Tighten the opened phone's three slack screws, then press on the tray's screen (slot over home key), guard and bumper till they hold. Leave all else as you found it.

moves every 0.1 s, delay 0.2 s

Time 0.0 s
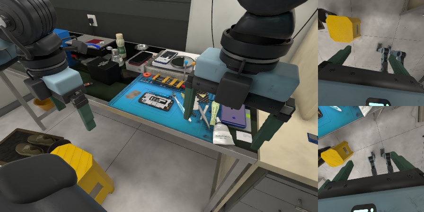C541 R528552296500600500584500446110e586510247 L448566316500600500584500446110e376535306

hold
R500497500e501506503 L500497500
R499490500e500510507 L500490500e501495501
R499482499e498508508 L500482500e502493503
R500477499e497505507 L500478499500500499500e504492504
R500481500e497500505 L501481499e503492504
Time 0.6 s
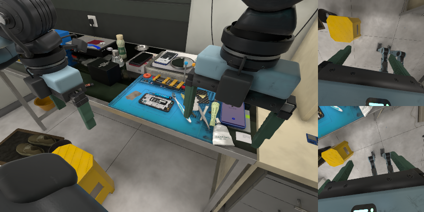C541 R528550296500600500584500446110e586516250 L448564317500600500585500447110e377536307

R500483500e497497504 L501484500e503490503
R500482501e496495503 L500482501e502487503
R500482501e496497504 L500482500e503489503
R500485500e496499504 L500484500e504491503
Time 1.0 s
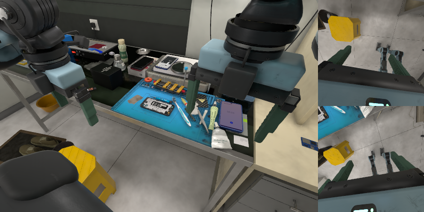C541 R529549298500600500584500446110e585522253 L450564319500600500585500447110e380539310

R500491500e497502504 L500491501e503494502
Re498506503
hold
R500500500 Le504505503
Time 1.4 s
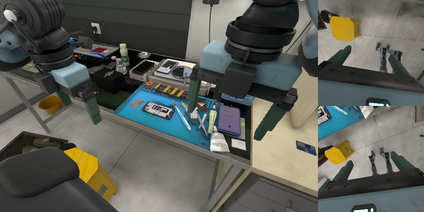C541 R530552299500600500584500446110e584530256 L451566320500600500585500447110e381543312

hold
Le504505504
Le503506502
hold
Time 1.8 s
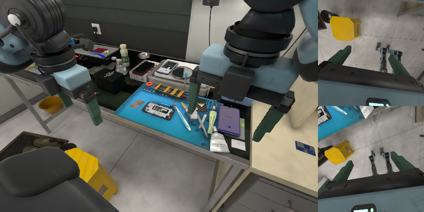C541 R530552300501600500584499446110e584530257 L451566320500600500585500447110e381543312

L500500499499500500500
hold
L501501497498499500500
L503502494496497499500
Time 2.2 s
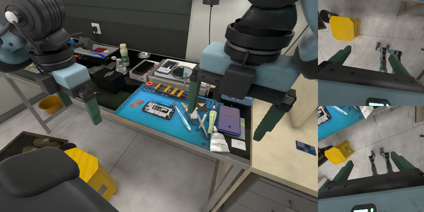C541 R530551299501600500584499446110e584530256 L451565320500600500585499447110e382544313

L505502492495496498500
L505502490494494497500
L506502487492493497500
L508502485490492497500
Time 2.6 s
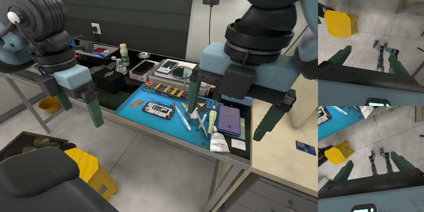C541 R530551299501600500584499446110e584530256 L453566317504600493588493452110e382544312

L510502483488491497500e497497498
L510501480486489497500
L511499478485487497500
L511497476483485498500
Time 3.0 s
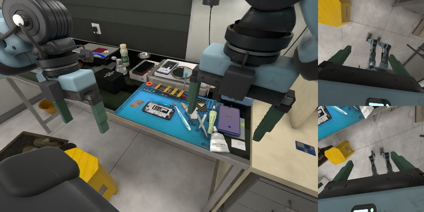C541 R530552300501600500584499446110e584530256 L457568309511597476593482468110e381544312

L512494475480484498500
L514491475478483499500
L515488475476481501500
L516485475473479503500
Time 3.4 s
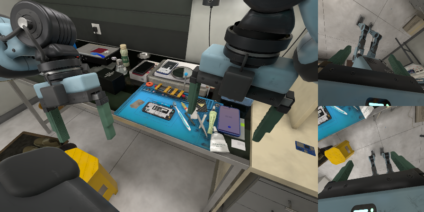C541 R530552300501600500584499446110e584530257 L462566298522586453597474498110e380544310

L517481476471478504500
L518476479469478506500
L519473483466477508500
L521469489464477509500
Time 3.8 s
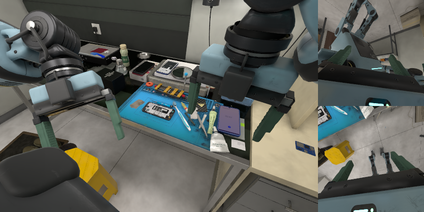C541 R530552300501600500584499446110e584530257 L470557288537562431591489539110e378544309

L523466495461477511500
L525464503458476513500
L527462512455476514500
L528461522452477514500
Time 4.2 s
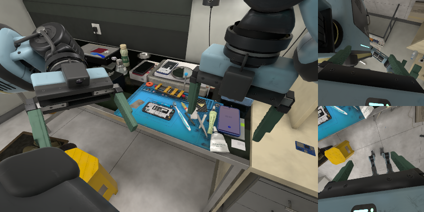C541 R530552300501600500584499446110e584530257 L479545285555530422573528562110e377544307

L529464533450478514500
L529469541450479514500
L527475547451480513500e501499502
L525482550454482511500
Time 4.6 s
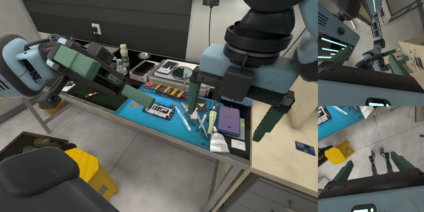C541 R530552300501600500584499446110e584530257 L492529297579491439541581541110e376545307

L523489551456483510500e504501506
L521497552458483510500e505499507
L519503550460484510500e506498508
L517509546462485509500e508500509
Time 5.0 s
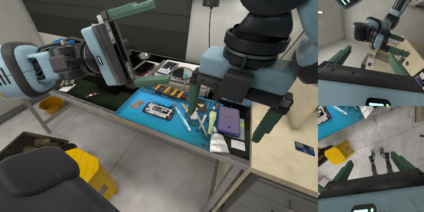C541 R531553300501600500584499446110e585531257 L502523319594474477522596484110e378546308

L515515543463485510500
L512520539464486511500
L509524534466486511500
L507529528467486511500
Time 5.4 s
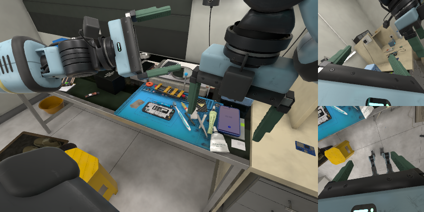C541 R530552300501600500584499446110e584530257 L509528341598488516520570431110e382544313

L505532522468487512500
L502534517469487512500
L499535511470487513500
L496536506472488514500e510495508
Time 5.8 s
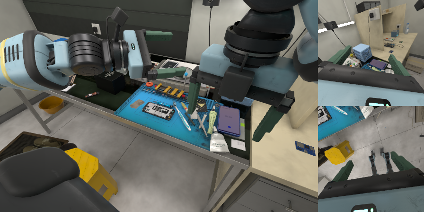C541 R530552300501600500584499446110e584530257 L511540351594513533526538411110e385544316

L494535501473488515500e509493508
L491534497475488515500e511495508
L488532493477488515500e510496507
L486529490478489516500e510495507
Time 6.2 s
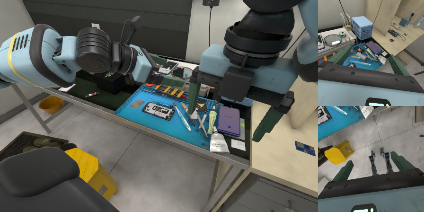C541 R530552300501600500584499446110e584530257 L508558352578550537542501409110e391542320

L484527487480490516500e509493506
L483523485482490516500
L481520484484490516500
L481517485485491516500
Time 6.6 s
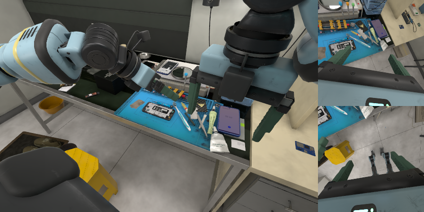C541 R530552300501600500584499446110e584530257 L502570347558577528558485420110e395540323

L480513484487492516500
L480510485488493515500
L481507485490493514500e506493504
L481505487492494513500e506493503
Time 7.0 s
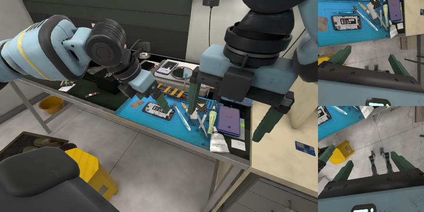C541 R531552300501600500584499446110e584530257 L494576340538591518570484431110e398539324

Re500500501 L482503488493495513500e506494503
L483503489493495512500e506495502
L485501490494496510500
L487499491496496509500
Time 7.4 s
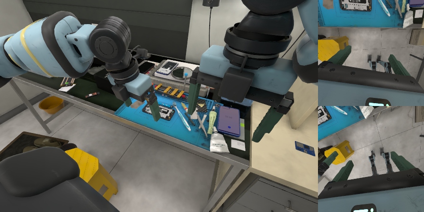C541 R531552300501600500584499446110e584531257 L486578335518598508579490439110e400537326

L489499493497497508500
L490499494497498507500
L492499496498498506500
L495499497498499504500
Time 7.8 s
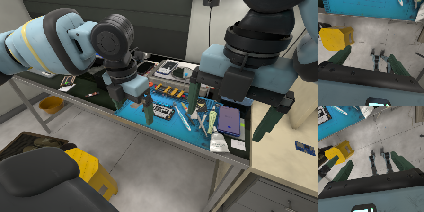C541 R531552300501600500584499446110e584530257 L480578331505600502583497444110e402535326

L497500498499500502500
hold
hold
hold
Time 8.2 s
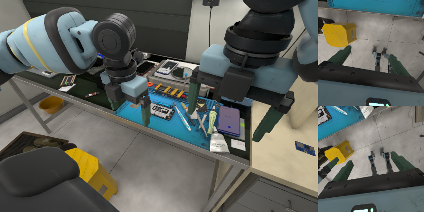C541 R530552300501600500584499446110e584530257 L478577330500600500584500445110e403535327

B502502502
B507506507
B512512514
B518518521
B523524527
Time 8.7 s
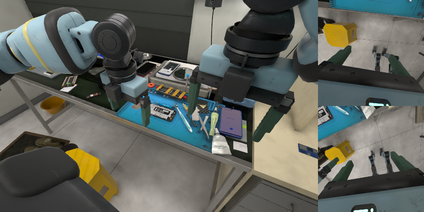C541 R530552300500600500584500446110e585531256 L478577330500600501584500445110e403535327

B528528532
B531531536
B533534539
B534535540
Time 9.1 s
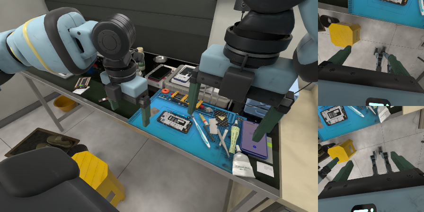C541 R530552300501600500584500446110e584530257 L478577330500600500584500445110e402535327

B535536541
B535536541
B534535540
B531532537
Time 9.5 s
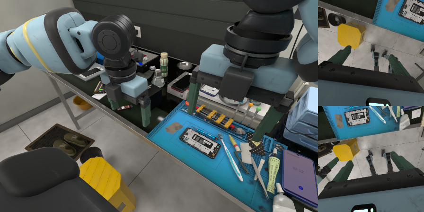C541 R530552300501600500584499446110e586530252 L478577330500600500584500445110e405535325

B528529533
B525525529
B520520524
B515514517
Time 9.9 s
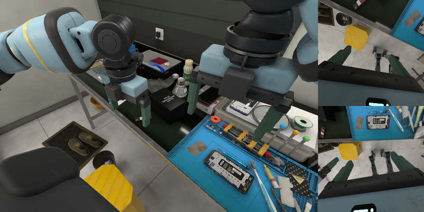C541 R531552300501600500584499446110e585530253 L478578330500600500584500445110e404535325

B509509510
B504504504
hold
hold
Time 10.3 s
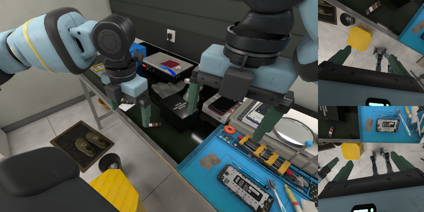C541 R531552300501600500584499446110e584530256 L478578330500600500584500445110e403535326

hold
hold
hold
R503502501500497500473 L510501509503498495460
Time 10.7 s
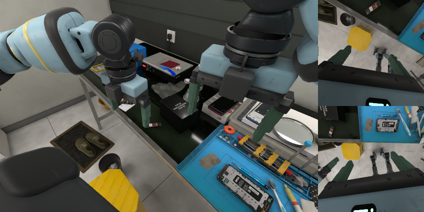C541 R530552300501600500584499446110e584530257 L478577330500600500584500445110e403535327

R506505501500494500500e506496496 L521502517506495489460
R509507502500492499500e509491493 L526502523508494486460
R510507502501491499500e509490493 L528499526510494484460
R510508502501490500500e510491492 L530496529511494482460
